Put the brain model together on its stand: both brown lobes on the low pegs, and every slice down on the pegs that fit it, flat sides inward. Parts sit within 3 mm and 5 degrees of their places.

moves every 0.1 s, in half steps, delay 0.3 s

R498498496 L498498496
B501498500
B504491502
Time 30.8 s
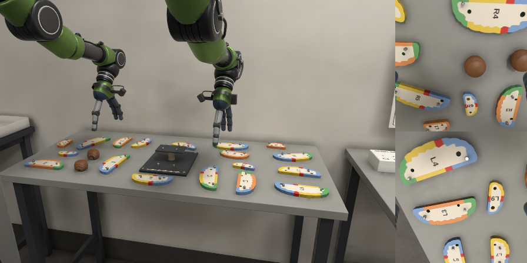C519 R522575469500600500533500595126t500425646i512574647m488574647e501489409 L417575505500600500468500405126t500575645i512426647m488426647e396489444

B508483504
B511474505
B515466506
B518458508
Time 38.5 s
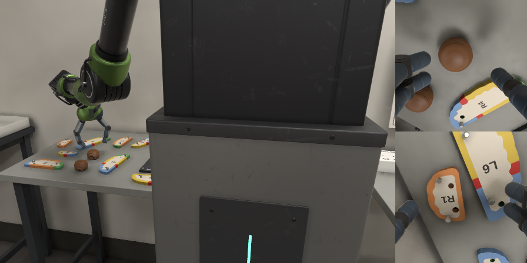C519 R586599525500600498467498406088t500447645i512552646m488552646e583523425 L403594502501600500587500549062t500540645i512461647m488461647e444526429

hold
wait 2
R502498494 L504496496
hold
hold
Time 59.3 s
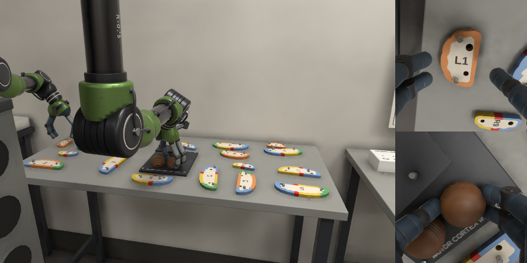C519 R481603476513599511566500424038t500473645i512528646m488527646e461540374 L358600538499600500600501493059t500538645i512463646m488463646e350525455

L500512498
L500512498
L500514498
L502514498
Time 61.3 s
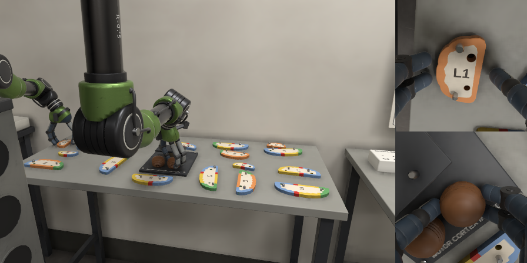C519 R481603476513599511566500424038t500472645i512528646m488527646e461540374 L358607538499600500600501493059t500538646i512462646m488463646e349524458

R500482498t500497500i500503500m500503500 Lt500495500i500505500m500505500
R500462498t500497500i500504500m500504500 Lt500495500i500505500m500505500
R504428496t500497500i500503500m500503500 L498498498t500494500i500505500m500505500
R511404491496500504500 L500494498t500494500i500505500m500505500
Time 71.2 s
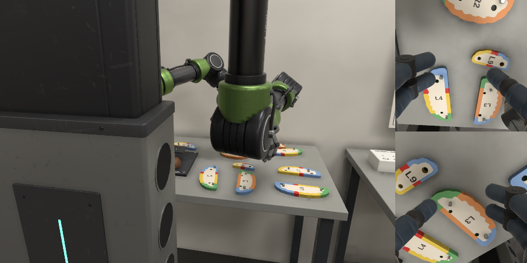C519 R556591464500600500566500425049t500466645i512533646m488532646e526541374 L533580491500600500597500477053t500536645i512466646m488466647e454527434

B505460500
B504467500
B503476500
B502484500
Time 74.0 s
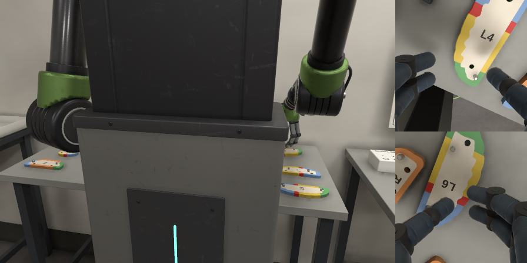C519 R589598511502600496548496412014t500484645i512514646m488515646e573531415 L504596449501600500597499525053t500536645i512466646m488466647e438536373

hold
L498500498
hold
R500498498
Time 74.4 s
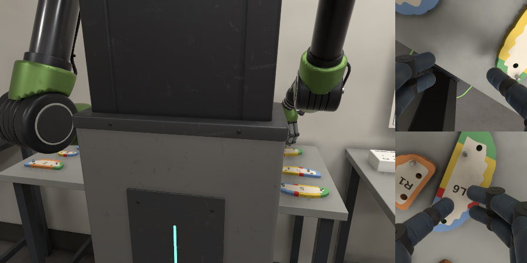C519 R589599513501600497546496411014t500484645i512514646m488515646e574530417 L493598442500600500595500532053t500536645i512466646m488466647e435532362

R500504498
R500516500
R500524500
R500526500
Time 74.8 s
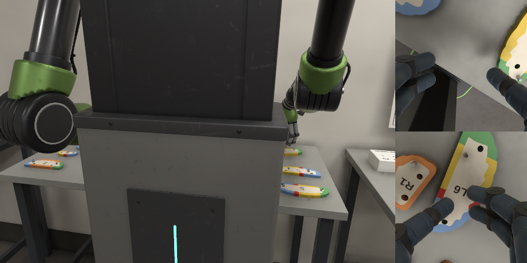C519 R589599514502600497546497411014t500484645i512514646m488515646e574530417 L493598442500600500595500532053t500536645i512466646m488466647e434532362

R500520500
R500514498
hold
hold
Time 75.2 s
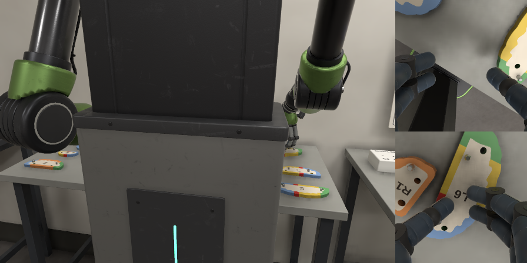C519 R589603514501600497546497411014t500484645i512514646m488515646e574529418 L493598442500600500595500532053t500536645i512466646m488466647e434532362

hold
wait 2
R498502498
hold
hold
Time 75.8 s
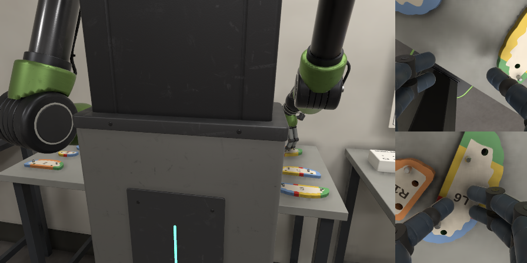C519 R589604514501600497546497411014t500484645i512514646m488515646e574529418 L493598442500600500595500532053t500536645i512466646m488466647e434532362

R500500500
hold
R500500496
R499500492
R497500486
R496500478
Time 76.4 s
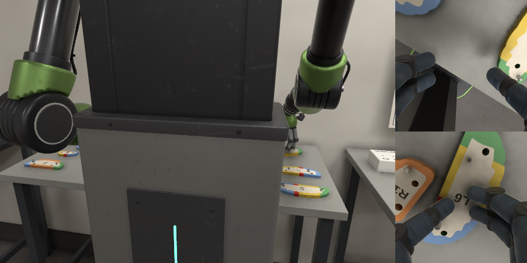C519 R589605514501600497546497411013t500484645i512514646m488515646e574529419 L493598442500600500595500532053t500536645i512466646m488466647e434532362

R494500471t500500501
R493500465
R493500463
R493502463
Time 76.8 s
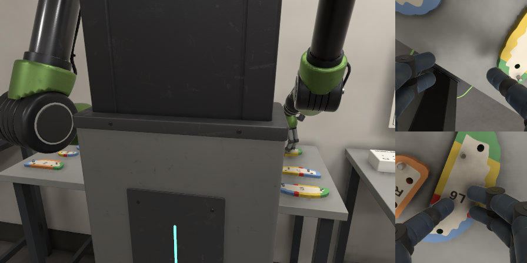C519 R588605512501600497546497411013t500484645i512514646m488515646e574530417 L493598442500600500595500532053t500536645i512466646m488466647e434532362

R495502467
R496502474
R495500482
hold
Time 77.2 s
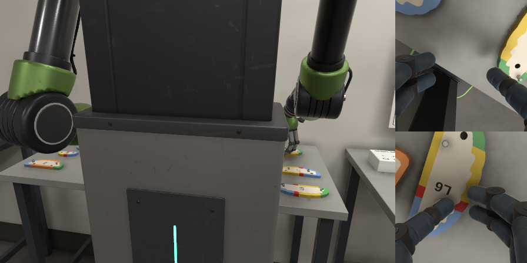C519 R587604507502600497546497411013t500484646i512514646m488515646e572533411 L493598442500600500595500532053t500536645i512466646m488466647e434532362

Rt500501499
hold
hold
R500500498
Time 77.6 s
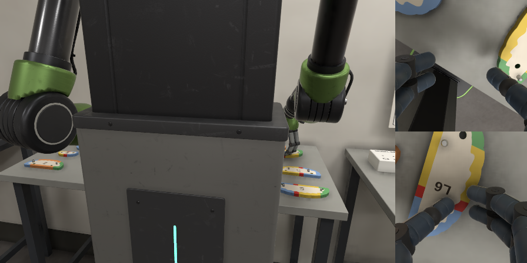C519 R587604504502600497546497411013t500484646i512514646m488515646e571534408 L493598442500600500595500532053t500536645i512466646m488466647e434532362

hold
R500500498t500499500
R500502498
Rt500499501
R500502498
hold
R500504498
R500504496t500498501
R500504494
R499504490
R497504486
R495504482t500498501
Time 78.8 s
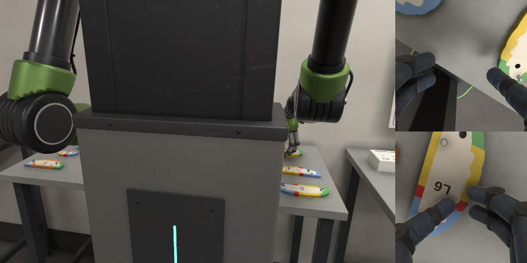C519 R587605504501600497546497411012t500485645i512514646m488515646e571534408 L493598442500600500595500532053t500536645i512466646m488466647e434532362

R496504478
R496504478
R496504476
R496504478
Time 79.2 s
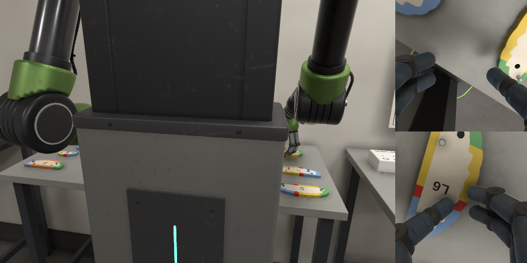C519 R587605503501600498546497411014t500484646i512514646m488515646e571535407 L493598442500600500595500532053t500536645i512466646m488466647e434532362

R496504480
R497504484
R497504488t500501500
hold
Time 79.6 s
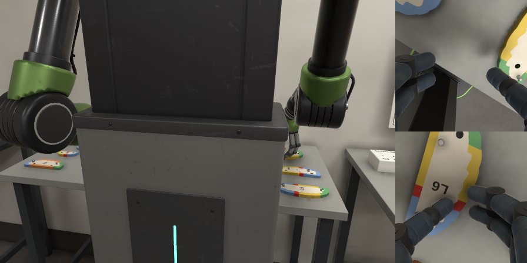C519 R586604500501600498546497411014t500483646i512514646m488515646e570536403 L493598442500600500595500532053t500536645i512466646m488466647e434532362

hold
R498504494
hold
hold
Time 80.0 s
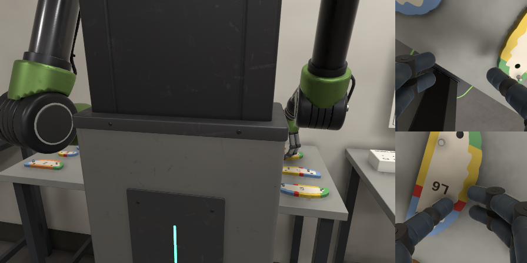C519 R586604498501600498546497411014t500484646i512514646m488515646e570536402 L493598442500600500595500532053t500536645i512466646m488466647e434532362

Rt500500499
hold
R500494498
R500476498500496500500
R500462502500486500500
R500456506500456500500t500500501
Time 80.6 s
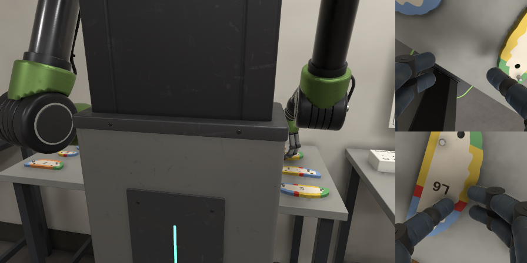C519 R585605498501600497546497411013t500484645i512514646m488515646e570536402 L493598442500600500595500532053t500536645i512466646m488466647e434532362

R499462512500426500500
R501476516500406500500
R501488518500396500500t500494500i500507500m500506500
R501494518500394502500t500485500i500515500m500514500
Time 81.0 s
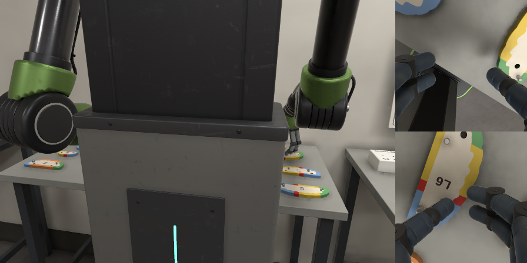C519 R585600498502600497553497415014t500484645i512514646m488515646e570536402 L493598442500600500595500532053t500536645i512466646m488466647e434532362

R499496518502392502500t500478500i500522500m500522500
R499496518502392502500t500474500i500526500m500526500
R499496518502392500500t500480500i500521500m500521500
R499498518502392500500
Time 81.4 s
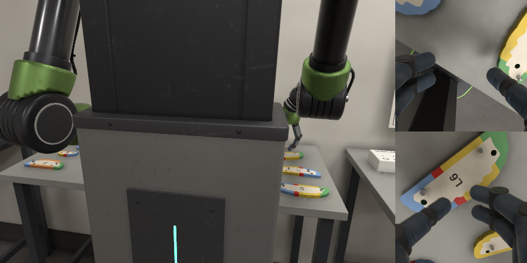C519 R586598501504600498589496454025t500478646i512520647m488520646e574532412 L493598442500600500595500532053t500536645i512466646m488466647e434532362

R499498516502392498500
R499498516504392498500
R499496516504392496500
R499496516504392496500i500501500m500501500
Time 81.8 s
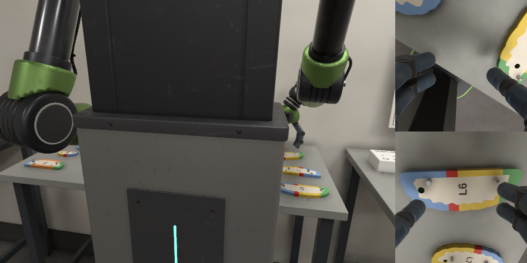C519 R586598504504600502599496512077t500452646i512546647m488546647e577525424 L493598442500600500595500532053t500536645i512466646m488466647e434532362

R497496516504392494500
R499498516505394492500
R497498516505394492500
R499498514503392490500
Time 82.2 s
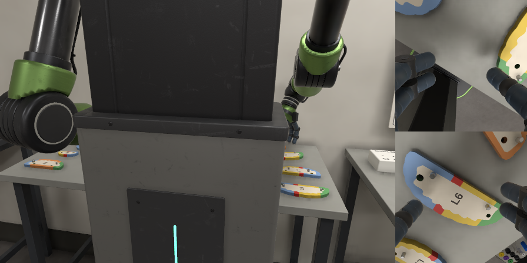C519 R586598507503600507575493566080t500451646i512548647m488548647e577517435 L493598442500600500595500532053t500536645i512466646m488466647e434532362

R499498516501392490500
R499498516499392490500
R499496518499392490500
R499498514497392490500
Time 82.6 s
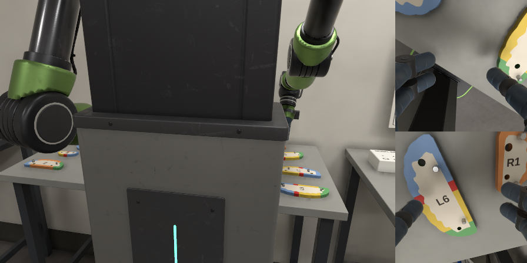C519 R586598510502599511525489596080t500451646i512548647m488548647e574512441 L493598442500600500595500532053t500536645i512466646m488466647e434532362

R499498516497392490500
R501498516497394490500
R501498516495394490500
R501498516493394491500
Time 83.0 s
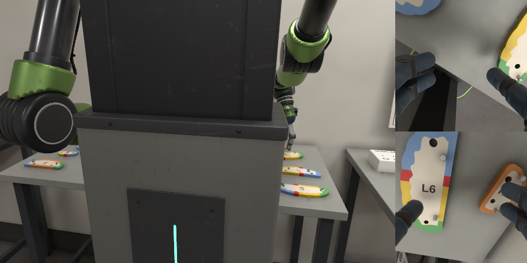C519 R586598514500599511466489593080t500451646i512548647m488548647e570510443 L493598442500600500595500532053t500536645i512466646m488466647e434532362

R501498516490392493500
R501498516490392493500
R501498516492392495500
R501500516494394496500
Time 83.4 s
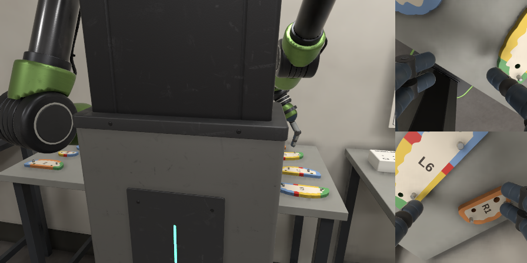C519 R586598517499600508419494559080t500451646i512548647m488548647e566513440 L493598442500600500595500532053t500536645i512466646m488466647e434532362

R501498516496394498500
R501498516496392498500
R501498516498392498500
R503498516500392498500
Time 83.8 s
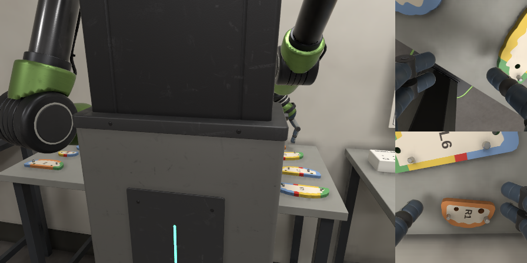C519 R586598519498600502400498503080t500451646i512548647m488548647e565518435 L493598442500600500595500532053t500536645i512466646m488466647e434532362

R503498518502392498500
R503500516502392498500
R503500516502400498500
R503504512502420500500
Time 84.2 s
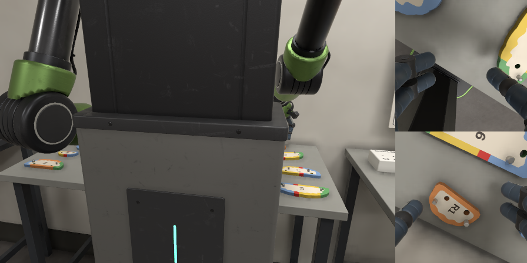C519 R586598522498600499416498446080t500451646i512548647m488548647e566523429 L493598442500600500595500532053t500536645i512466646m488466647e434532362

R503504510502444500500
R502502506502468500500
hold
hold
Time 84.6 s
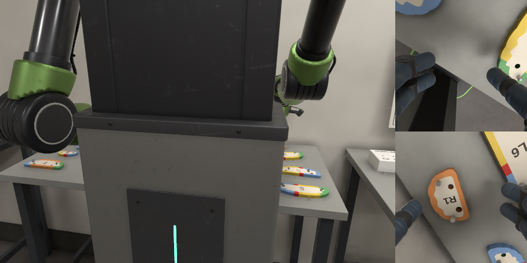C519 R586598525499600498456498410080t500451646i512548647m488548647e568525426 L493598442500600500595500532053t500536645i512466646m488466647e434532362

hold
hold
R502512496
R502524496
